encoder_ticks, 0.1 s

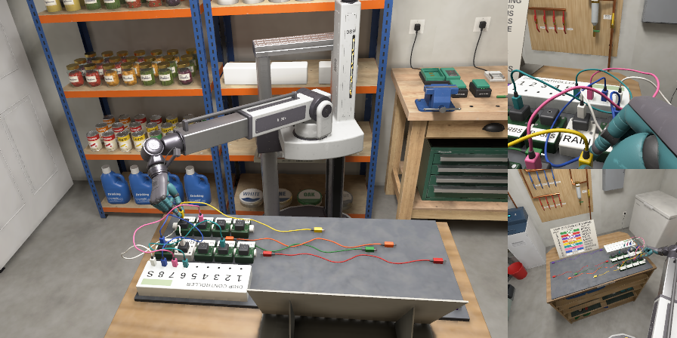R joints 58 95 246 50 -81 -28, 587 -535 97, 25 54 -81, 93 -35 5, 0, tips 15 43 121, 16 64 122, 7 33 71, -8 29 64, -17 31 56. Torso joints 555. Base. Camera 1678 -335 925, -84 4 -54, 9 99 -7
2710,3134,246,2619,1126,1734,0,15,43,121,16,64,122,7,33,71,-8,29,64,-17,31,56,555,0,0,2048

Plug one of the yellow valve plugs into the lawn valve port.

2711,3130,245,2620,1128,1731,0,21,76,100,23,28,107,7,33,70,-8,29,63,-17,31,57,555,0,0,2048
